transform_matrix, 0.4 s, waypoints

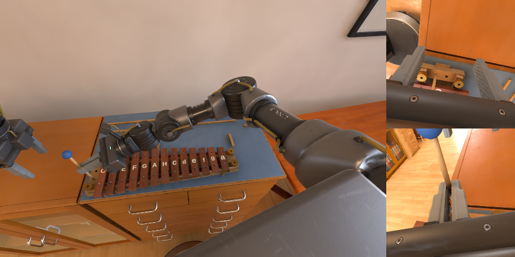R 470 185 1058, -3 97 -25, 100 3 0, 5. L 515 293 1097, 0 0 -100, 96 -27 0, 70. Base. Camera 122 -30 1522, 60 -25 -76, -39 -92 0
right matrix: -0.009 0.999 -0.033 0.470 0.246 0.034 0.969 0.185 0.969 0.000 -0.246 1.058; gripper: 0.005
left matrix: 0.266 0.964 -0.001 0.515 0.964 -0.266 0.004 0.293 0.003 -0.002 -1.000 1.097; gripper: 0.070
base: 0.000 0.000 0.000

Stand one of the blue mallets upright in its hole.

right matrix: -0.012 0.999 -0.032 0.470 0.252 0.034 0.967 0.186 0.968 0.003 -0.252 1.051; gripper: 0.000
left matrix: 0.264 0.964 -0.002 0.515 0.964 -0.264 -0.003 0.293 -0.003 -0.001 -1.000 1.097; gripper: 0.069
